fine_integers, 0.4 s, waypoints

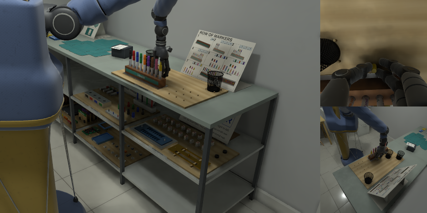R 455 -685 847, 0 0 -100, -86 -50 1, 10, tips 0 -14 177, 15 23 178, -15 14 179. Base. Camera -1261 -479 1462, 90 -11 -43, -11 -99 4
45471,-68497,84659,27190,-15644,-37,1003,0,-1396,17673,1517,2303,17825,-1517,1412,17862,0,0,0

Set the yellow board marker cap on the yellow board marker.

45291,-68439,91341,27198,-15718,-24,0,0,-1001,17516,1517,2282,17816,-1517,655,17567,17,-38,0
